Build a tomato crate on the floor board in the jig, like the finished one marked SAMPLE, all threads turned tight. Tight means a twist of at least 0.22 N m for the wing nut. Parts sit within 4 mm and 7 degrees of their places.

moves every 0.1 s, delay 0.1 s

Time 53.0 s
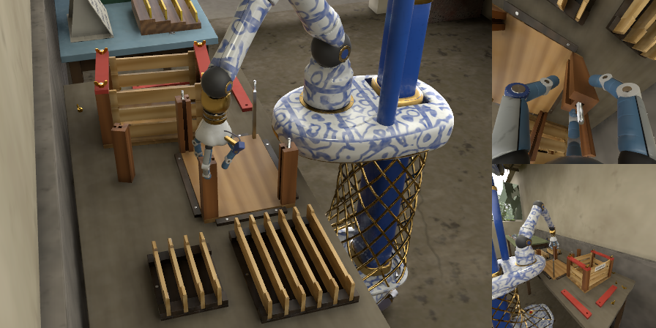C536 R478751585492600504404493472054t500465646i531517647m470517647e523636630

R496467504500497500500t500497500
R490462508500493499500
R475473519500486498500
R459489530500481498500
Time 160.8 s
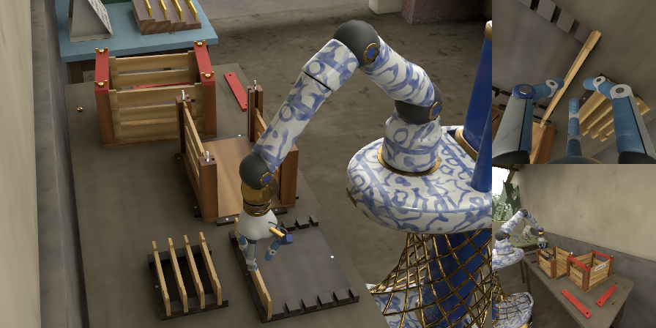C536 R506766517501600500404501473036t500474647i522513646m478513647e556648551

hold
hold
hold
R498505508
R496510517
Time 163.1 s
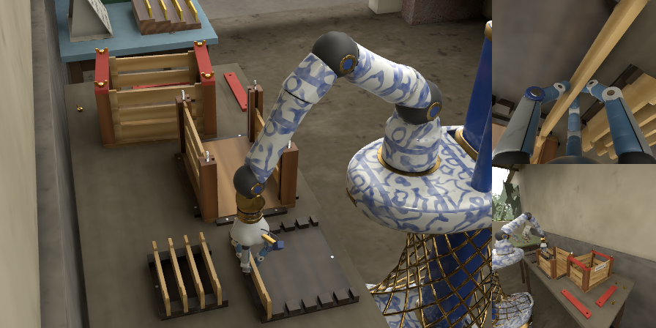C536 R503783531500600500404500473014t500485647i513508647m488508647e546655553

Rt500516491i484490490m515489490
Rt500517491i490490493m510490493
hold
Ri492490494m508490494
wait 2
R500489501i493489493m508489493
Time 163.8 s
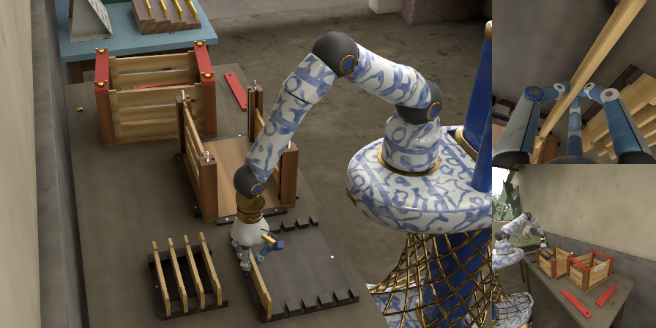C536 R503783531501600500404501473005t500486646i506506643m494506643e546656553

R500476502i493488493m507488493
R502462508
R502451515t500516491i494488494m507488494
R503443521
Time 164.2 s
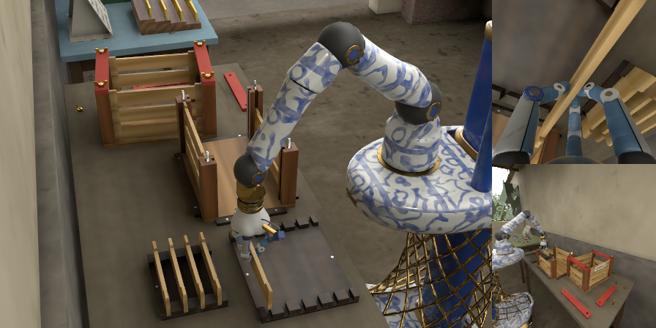C536 R503774532500600500404500473005t500485646i506505643m493505643e550649556

R503441524
R503441526t500517491i495488494m505488494
R504442528
R505444532
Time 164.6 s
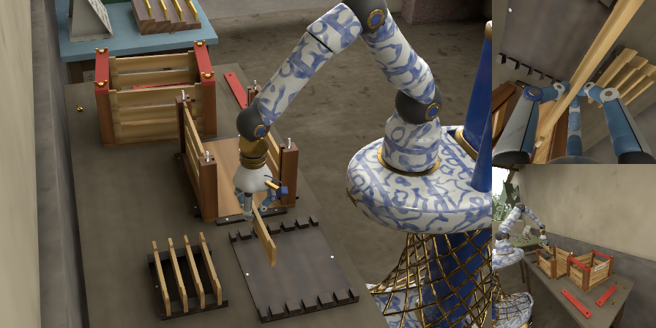C536 R504749542500600500404499473005t500485646i507505643m494505644e562635567

R505449538
R506458546t500518490i496488495m504488495
R507469554
R508482559
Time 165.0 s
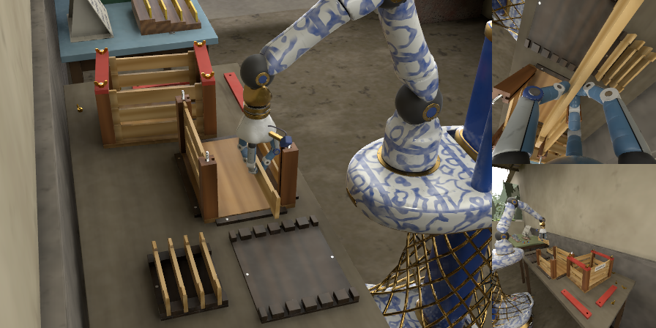C536 R506728558500600500404499473005t500485646i507505643m494505644e575626578

R508494563i497488495m503487495
R508501564
R508503564
R508504564
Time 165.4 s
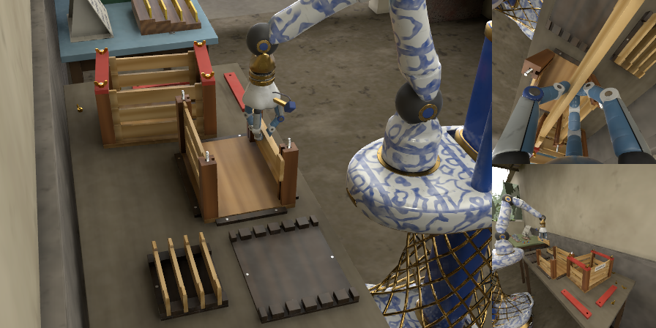C536 R510724584500600499404500473005t500485646i507505644m493505644e582623586

R508505564
R509506564
R509507564
R508506560
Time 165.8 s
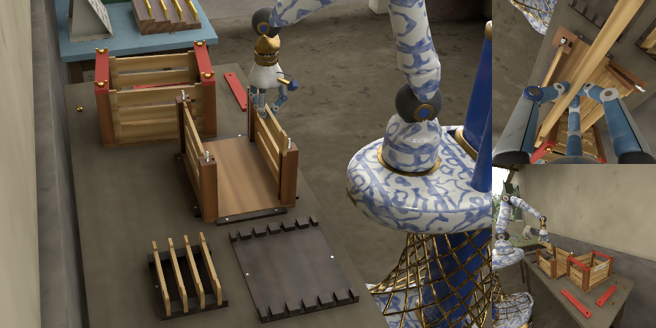C536 R513726612500600499404500473005t500485646i507505644m493505644e581624591

R507506555t500519489i498488495m502487495
R505505541
R503503527
R502501513
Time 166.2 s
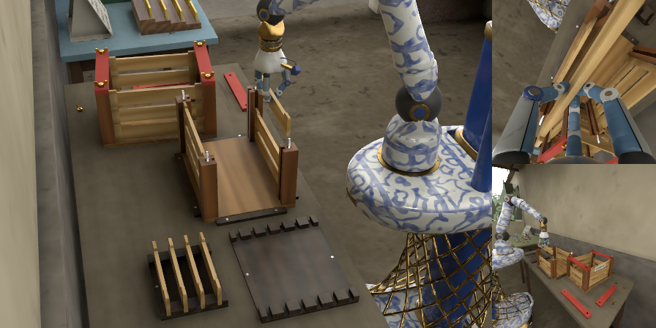C536 R516728634500600499404500473005t500485646i507505643m493505644e576626597

hold
R500499501
hold
hold
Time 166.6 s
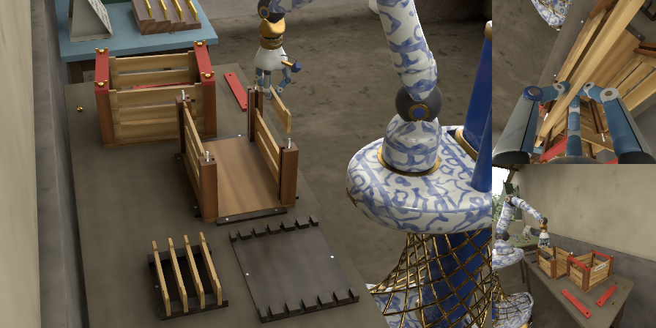C536 R517729638500600500404500473005t500485646i507505643m493505644e575626598

hold
R499509500504500500500
R498516500507501500500
R499515499
R500509500502500500500
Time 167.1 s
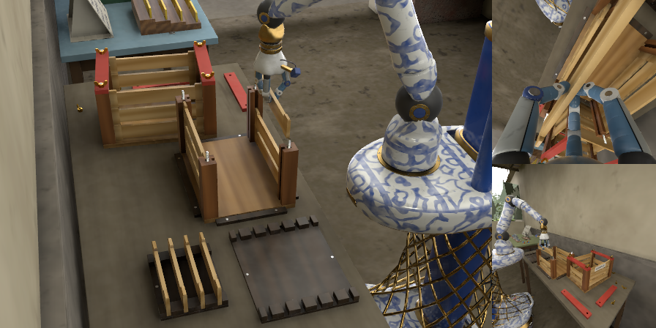C536 R517732638501600505404502474005t500485646i507505643m493505644e574626597

R501506501
R501505501500499500500
R501504500
R501504500500499500500
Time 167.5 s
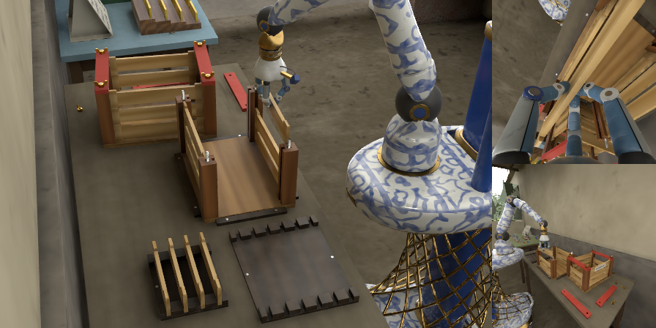C536 R517736638501600507404502473005t500485646i507505643m493505644e573627597

R500504498
R499504497499500500500
R499504497498500499500
R500504499497500499500
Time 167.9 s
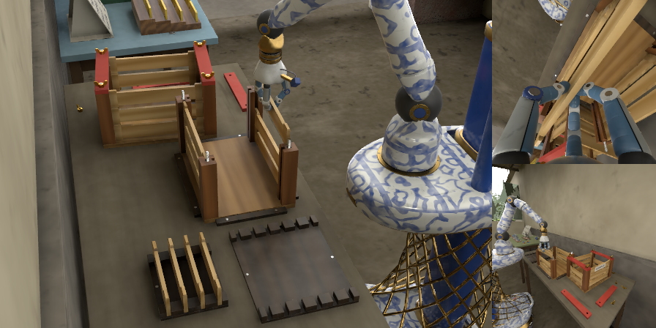C536 R517738638501600506404502472005t500485646i507505643m493505644e572627598

R500503500497501499500
R501503500
R502503500498501500500t500516492i487492491m513492491
R502503500498502500500
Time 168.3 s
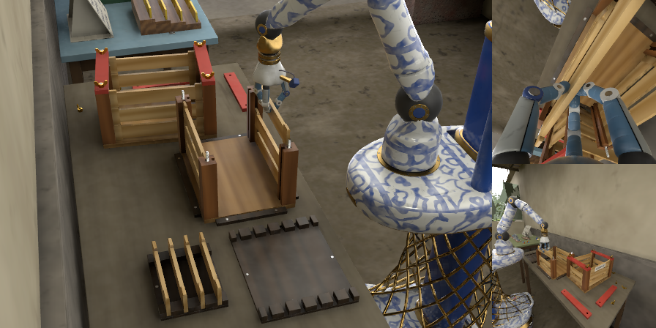C536 R517739638502600503404503473005t500485646i507505643m493505644e570628599

R501503499498501499500
R499503498498499499500
hold
R500501498
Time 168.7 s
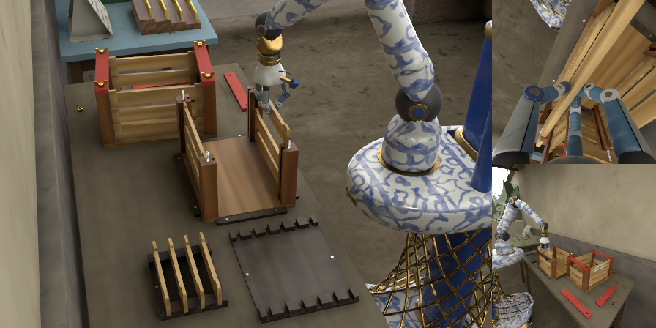C536 R517741638503600500403503474005t500486646i506506643m494506644e569629600

Ri489490491m512490490
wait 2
R500500500
R499501501501499500500i490490492m511490491
R499502501
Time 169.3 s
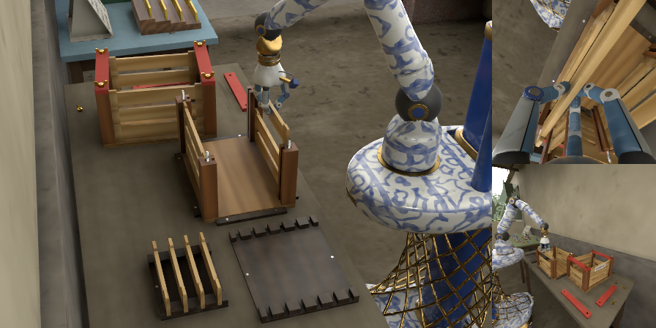C536 R517741638503600499404503473004t500486646i506506643m494506643e568629600

R500504501501500501500i488491491m512491491
R500510500
R500515500
R500517500
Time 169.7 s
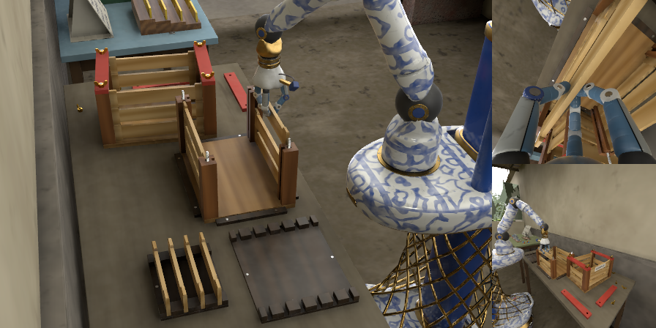C536 R517743638502600501404502473004t500486646i506506643m494506643e567630600

R499517500
R499514500
R500510500
R500505500
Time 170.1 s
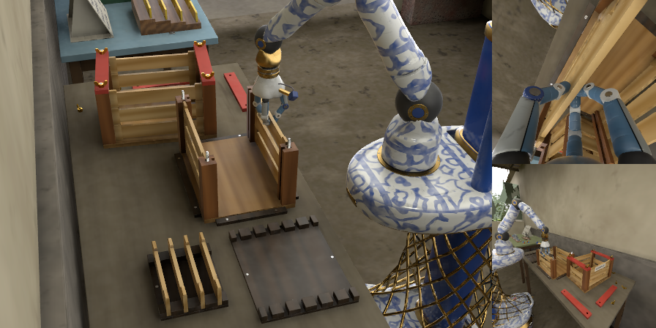C536 R517751638503600501404503473004t500486646i506506643m494506643e563632602

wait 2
Rt500512494i491493494m509493494
Rt500504498i497498498m503498498
Rt500499500i501500500m499500500
Rt500499500i501500500m499500500
Rt500499500i501501500m499501500
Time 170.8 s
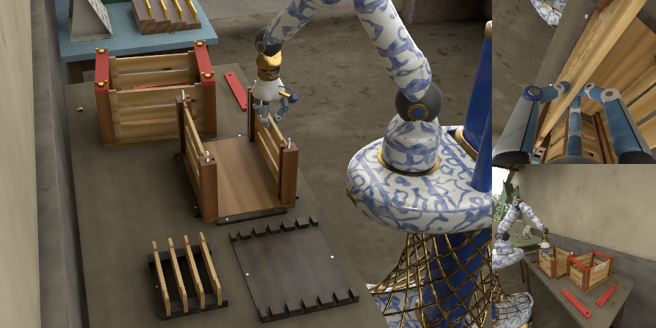C536 R517752638502600501404502473007t500484646i507506643m493507644e562633602

Rt500498500i502501500m498501500
Rt500495499i506503500m494503500
Rt500494500i509503502m491503502
Rt500496500i509503502m491503502
Ri507502502m493502502
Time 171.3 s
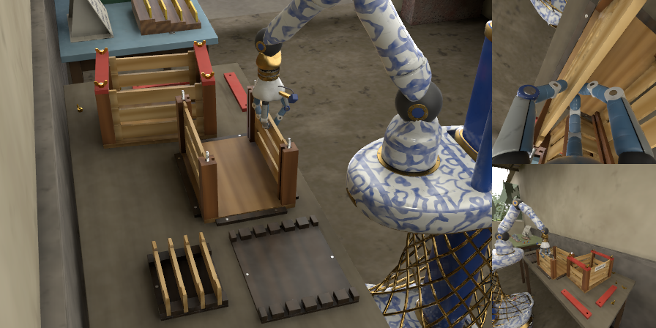C536 R517752638502600501404502473019t500479646i512509644m488509644e562633602

hold
hold
hold
R500489499t500497501i504502501m496502501
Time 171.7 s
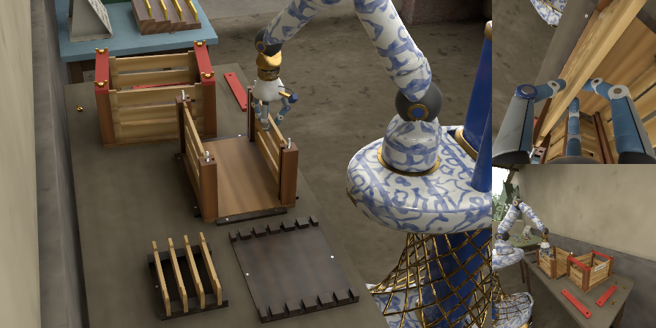C536 R517752638502600501404502473029t500477646i519511646m481511646e562633602

R499477495
R493469481t500498500
R487467464
R483471451
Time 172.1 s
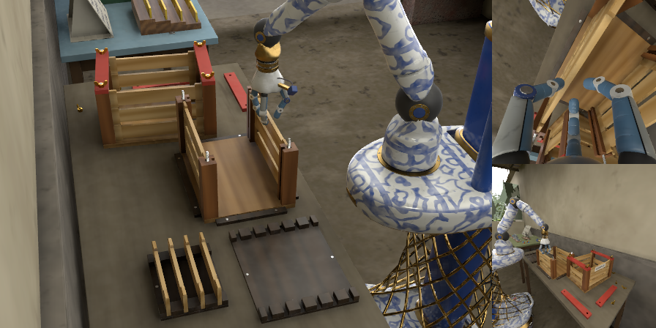C536 R515742632502600501404502473035t500474647i522513647m478513647e567630599

R480477444
R479485441499500500500
R478491439
R479497438
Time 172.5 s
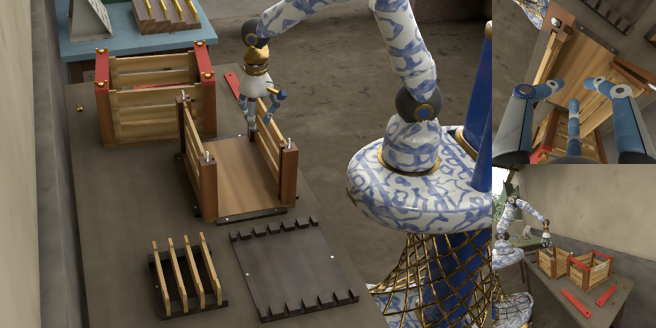C536 R506733608502600501404502473036t500474647i522513647m477513647e572627591

R479502439e488506478
R479510439499500501500
R479517440
R480522442
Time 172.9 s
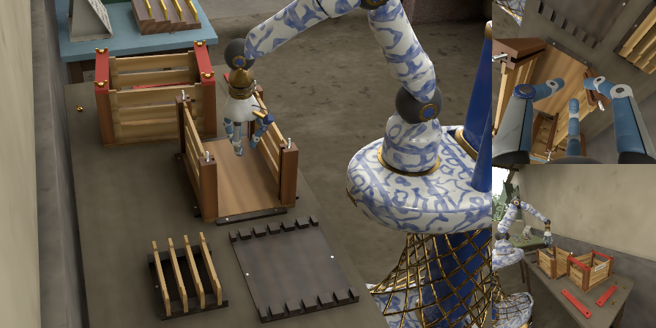C536 R497735582502600501404502473036t500474647i522513647m477513647e567630582

R480525443499500501500
R480528444
R480529445
R481531445
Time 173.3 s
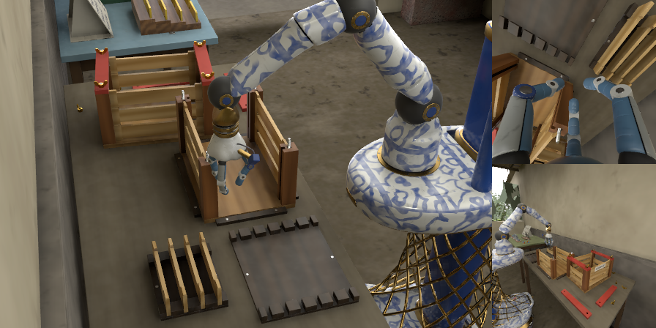C536 R488746557502600501404502473036t500474647i522513647m477513647e556638571

R481531446
R482531450499500502500
R484529455
R487522466
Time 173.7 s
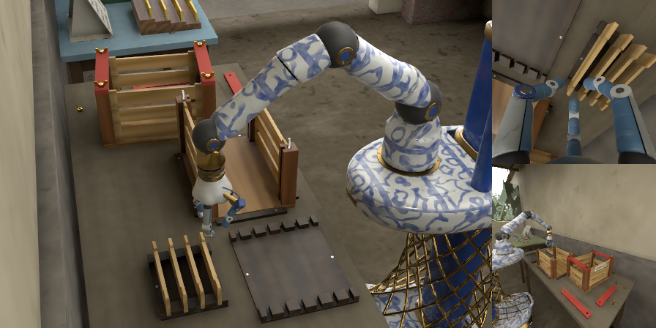C536 R481760535501600501404501473036t500474647i522513647m477513647e546652558

R491515477
R495508490
hold
R500500501
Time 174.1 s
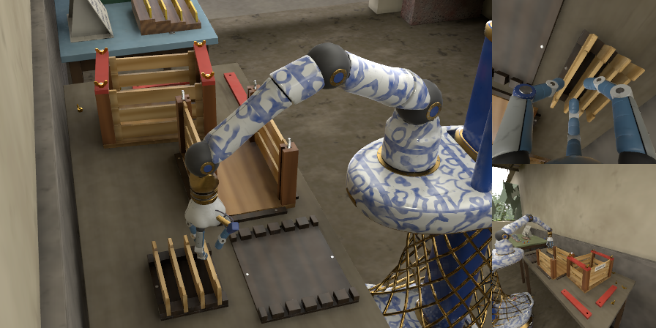C536 R478765526501600500404501473036t500474647i522513647m477513647e542661552

hold
hold
R499509505
R499520509
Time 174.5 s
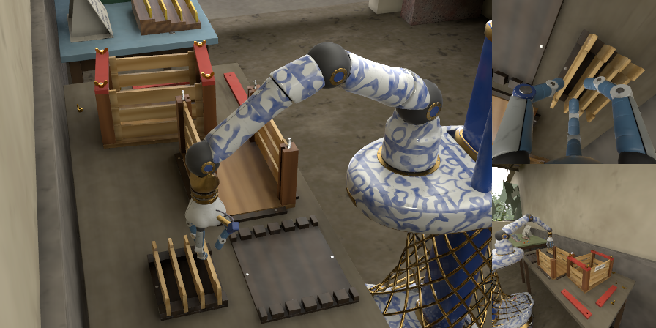C536 R478766526500600500404500473036t500474647i522513647m477513647e543661552

R499531507
R500535504
R500530502
R500521501
